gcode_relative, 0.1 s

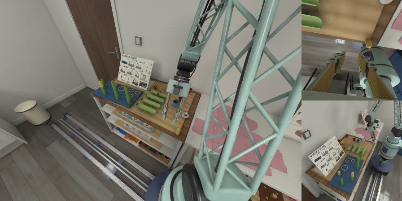R 389 -67 143, -31 34 -89, -75 -67 1, 50. Base. Head -20 43. Camera 59 181 666, 69 -25 -68, -34 -94 0

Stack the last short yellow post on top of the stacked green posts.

G91 G1 X-11.7 Y-13.6 Z-3.4 A1.1 B0.2 C1.1 S49.9
